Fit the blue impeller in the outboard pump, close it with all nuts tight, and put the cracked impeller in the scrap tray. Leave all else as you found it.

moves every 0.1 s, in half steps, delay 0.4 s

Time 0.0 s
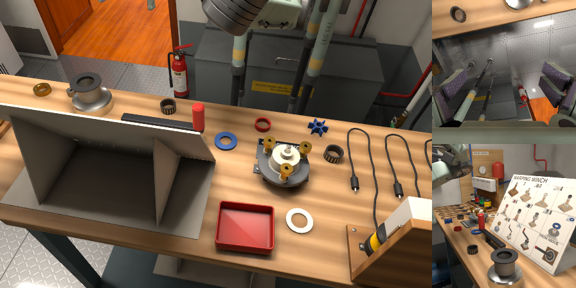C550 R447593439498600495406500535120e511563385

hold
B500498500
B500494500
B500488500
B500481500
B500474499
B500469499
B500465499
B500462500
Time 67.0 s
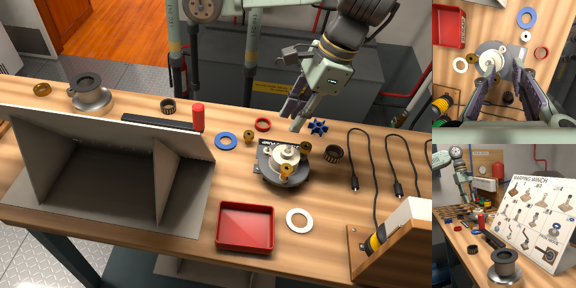C550 R544609358478597493517510598030e580580445

R517510487496612480500e488482479
R517518487497606482500e492496479
R514532488500586485500e498514480
R511542493501560490500
R505546497502532494500
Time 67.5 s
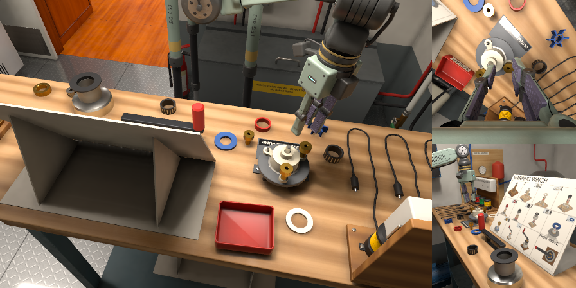C550 R549610354493600498592507538030e576573439

R503540499501512498500
R500528500
R500514500498500499470
R500506500
hold
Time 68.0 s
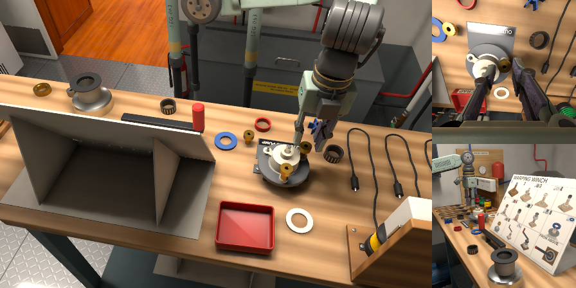C550 R551619353500600501600500491031e577578437

hold
hold
hold
hold
hold
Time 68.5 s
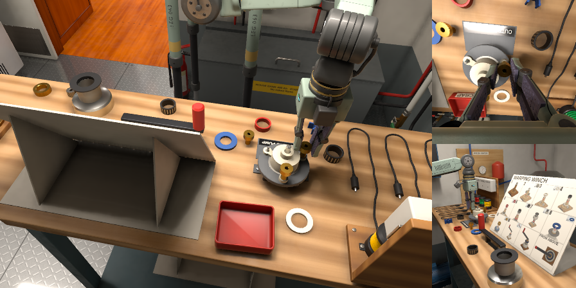C550 R551621353500600500600500491023e577579437

hold
hold
R500500500500476500500
R500500500500454500500
R500500500500442500500
R500500500500438500500
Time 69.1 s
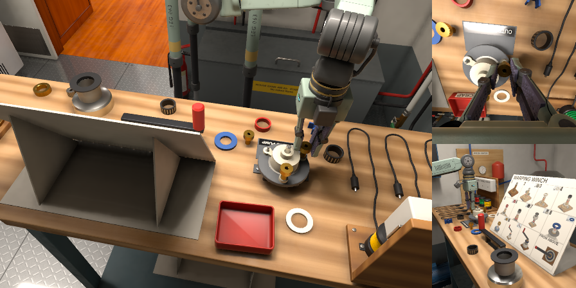C550 R551621353500600500600500491022e577579437

R500500500500420500500
R500500500500404500500
R500498500500394500500
R500498500500390500500
R500498500499390502500e491468508
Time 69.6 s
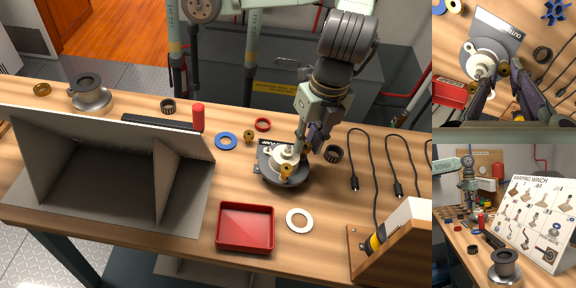C550 R551621353500600500591500542022e577576438

R500498500499390502500
R500498500500390500500
R499498502500390500500e499494502
R499498502500390500500
R497498501500394500500e497492501
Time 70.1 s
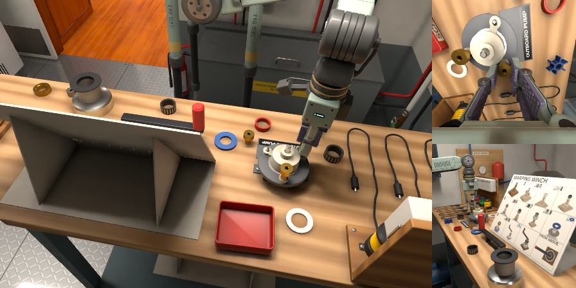C550 R551621353500600500520500598022e575569439

R498498499500416500500e497496501
R498498499500440500510e505516497
R498498499500466500508
hold
hold
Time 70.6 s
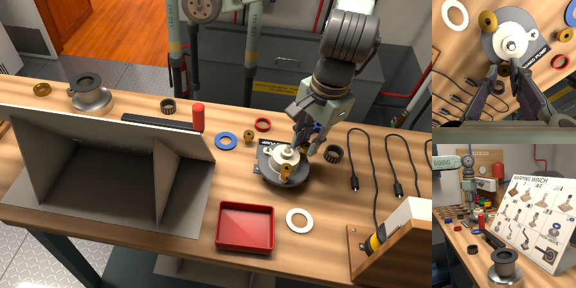C550 R551621353500600500435500576022e574567440

R500502500500508500500
R500502500500544500500
R500500500500586500500
R500500500500610500500
R500500500500616500500
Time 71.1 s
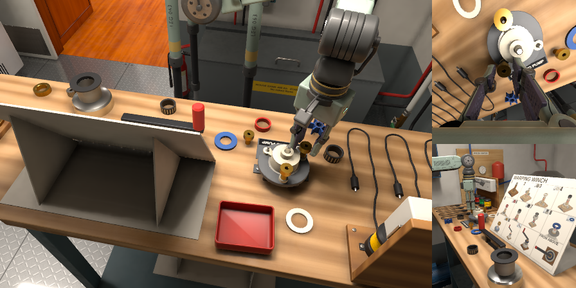C550 R551621353500600500425500567031e575569439

R500500500500616500500
R500500500500618500500
R500500500500616500500
R500500500500614500500e500500500
R500500500500616500500e499492504
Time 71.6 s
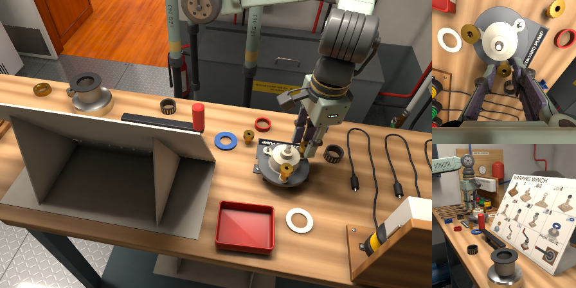C550 R551621353500600500504500600030e577575438

R500500500500616500500
R500500500500616500500
R500500500500610500500
R500500500500580500500
R500500500500546500470
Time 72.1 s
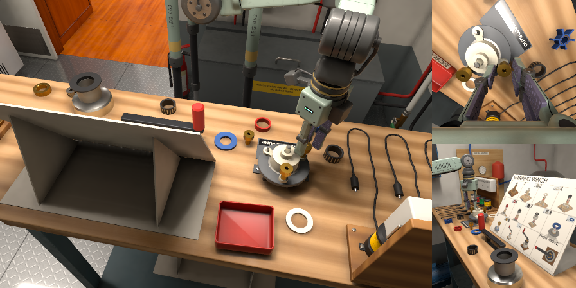C550 R551621353500600500587500550030e577578437

R500500500500518500500
hold
R500500500501494498500
R500500500500482500500
R500500500500448500500
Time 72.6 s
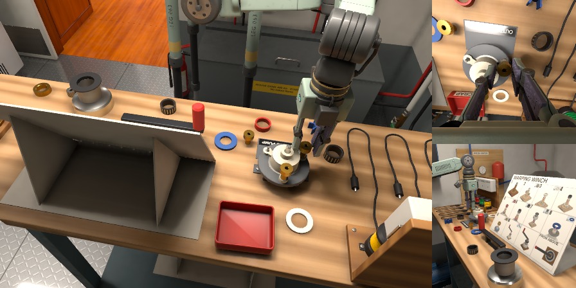C550 R551621353499600500600501492024e578581436

R500500500500414500500
R500500500500394500500
R500500500500390500500
R500500500500392500500
R500500500500392500500
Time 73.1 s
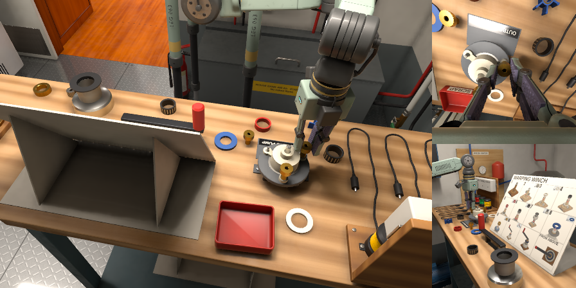C550 R551621353500600500599500515022e577580436

R499500502500390500500
R499500502500394500500e492468506
R499500502500394500500
R497500501500394500500
R498500499500392500500
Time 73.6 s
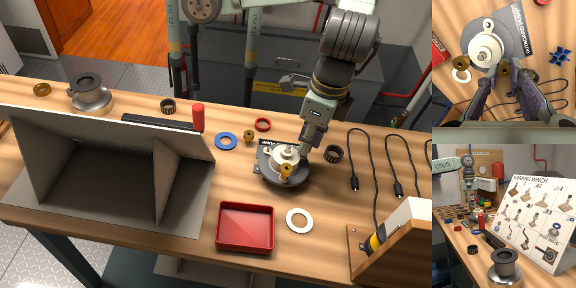C550 R551621352500600500544500590022e577575438

R498500499500394500500e498496499
R498500499500414500500
R498500499499438502510
R498500499499468502508
R500500500500488500500
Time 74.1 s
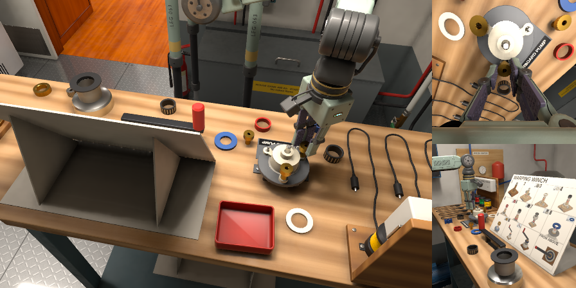C550 R551621353500600500454500589022e575568440

hold
R500500500500508500500
R500500500500546500500
R500500500500586500500
R500500500500610500500
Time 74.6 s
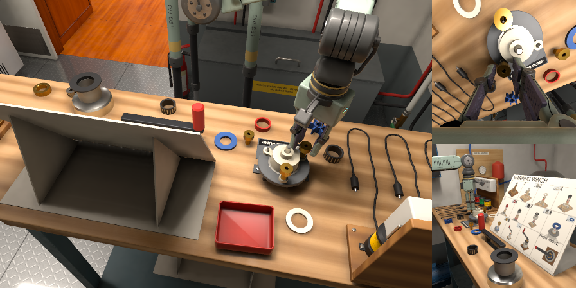C550 R551621353500600500424500565031e574567440

R500500500500614500500
R500500500500616500500
R500500500500614500500
R500500500500614500500
R500500500500616500500
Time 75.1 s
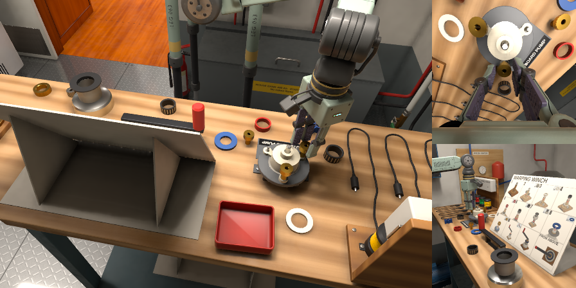C550 R551621353500600500484500599031e576573439

R498500499500616500500e498494499
R500500500500616500500
R500500500501614498500
R500502500500612500500
R500502500500580500500
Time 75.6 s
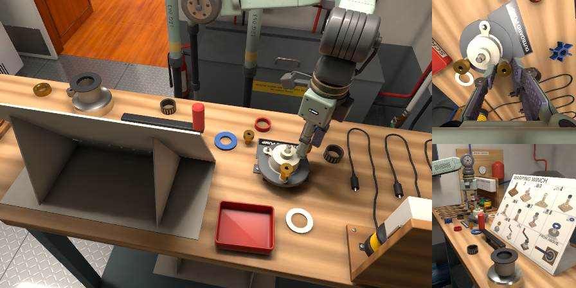C550 R551621353499600500575501566031e577578437

R500500500500546500500
R500498500500518500500
R500500500500506500500
hold
hold
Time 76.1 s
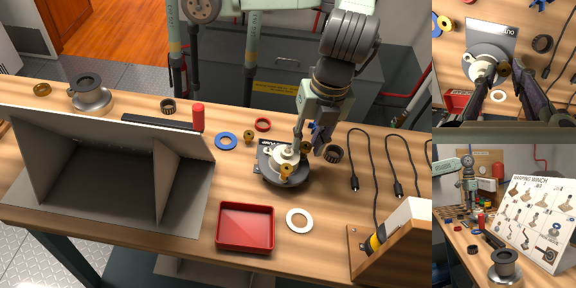C550 R551621353500600500600500496031e578580437

R500500500500498500469
R500500500500496500500
R500500500500492500500
R500500500500482500500
R500500500500450500500
R500500500500416500500
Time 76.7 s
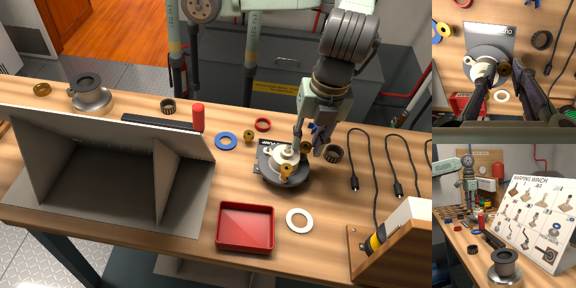C550 R551621353500600500600500492031e577581436

R500500500500396500500
R500500500500392500500
R500500500500390500500e494470506
R500500500500392500500
R500500500500392500500
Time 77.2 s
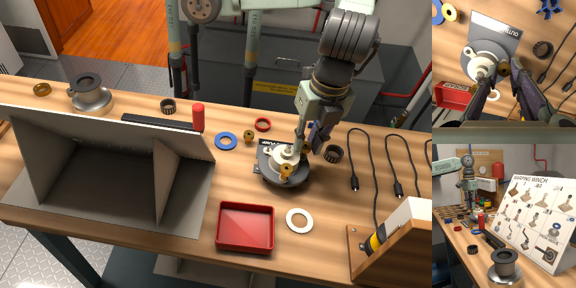C550 R551621353500600500594500534023e577578437

R500500500500392500500
R499500502500392500500
R499498502500390500500
R498498499500392500500e495486503
R498498499500394500500e498498499
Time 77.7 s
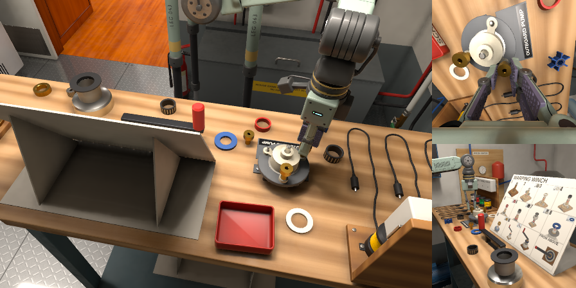C550 R551621353500600500528500596022e576571439

R498498499500414500500
R498498499500438500510
R498500499500468500508
hold
R500500500
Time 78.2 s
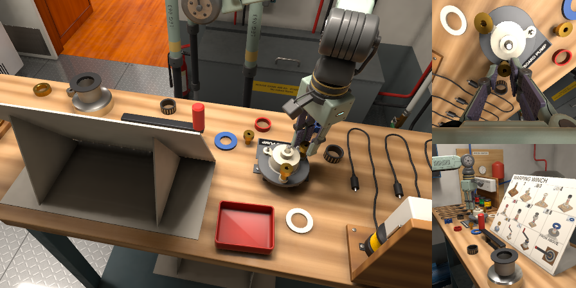C550 R551621353500600500446500584022e575568440

R500500500499508502500
R500500500500546500500
R502500501500586500500
R500500500500608500500
R500500500500614500500
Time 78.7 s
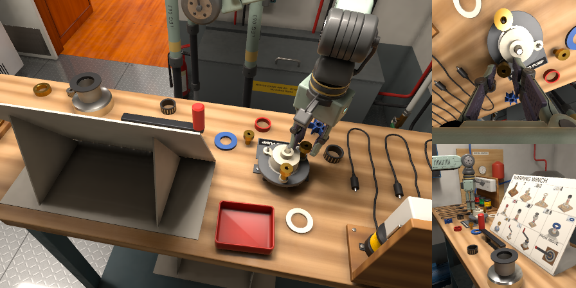C550 R551621353500600500424500565031e574567440

R500500500500616500500
R500500500500616500500
R500500500500616500500
R500502500500616500500
R500502500500616500500e501502498
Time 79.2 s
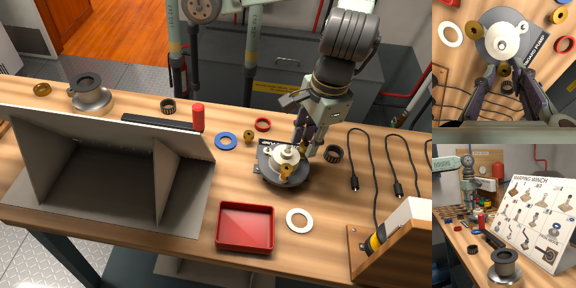C550 R551621353500600500494500600031e576574439

R500500500501614498500e497488501
R500498500501614498500
R500500500500610500500
R501502498500580500500
R502502501500546500470
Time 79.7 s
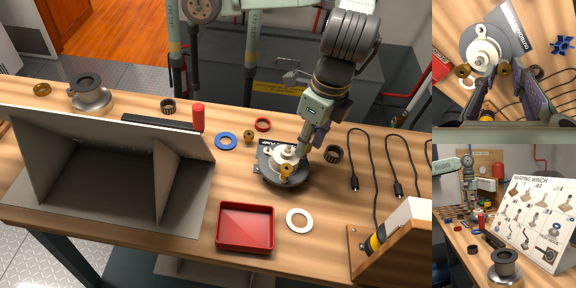C550 R551621353499600500581500558031e577577438

R500500500500518500500
R500500500500504500500
R500498500500494500500
R502498501500480500500
R502498501500448500500
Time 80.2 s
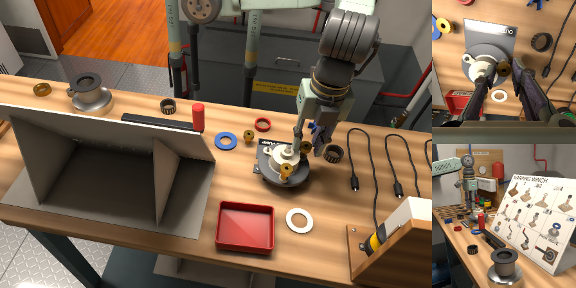C550 R551621353500600500600500493027e577580437

R502498501500414500500
R502498501500394500500
R502498501500390500500e494470506
R502498501500392500500
R502498501500390500500
